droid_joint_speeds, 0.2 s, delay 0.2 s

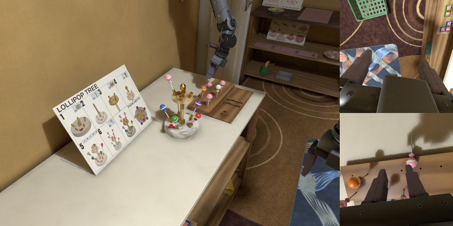R joints -2 72 -102 98 29 -41 -28, 21 -489 122, 17 -27 -95, -95 -30 -9, 37. L joints 18 2 2 84 7 -102 -9, 534 285 309, 0 0 -100, 0 -100 0, 94. Torso joints 739. Base. Camera 1113 354 814, -56 -60 -57, -73 68 1

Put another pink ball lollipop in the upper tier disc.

[0.19, -0.11, -0.21, -0.20, -0.19, 0.08, 0.30, 0.61, 0.00, 0.00, 0.00, -0.01, 0.00, 0.01, 0.00, 0.00, 0.002, 0.000, 0.000, 0.00]
